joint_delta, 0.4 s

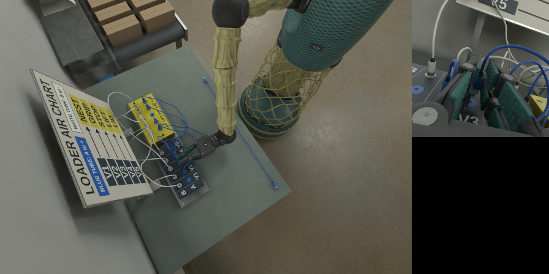R joints 115 15 18 96 25 82 150, 954 -323 931, 84 -54 0, -54 -84 1, 12. Torso joints 609. Base. Camera 1116 -164 1809, -32 -12 -94, -45 89 4

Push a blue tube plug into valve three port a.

R489499501494497503504488 B500500500
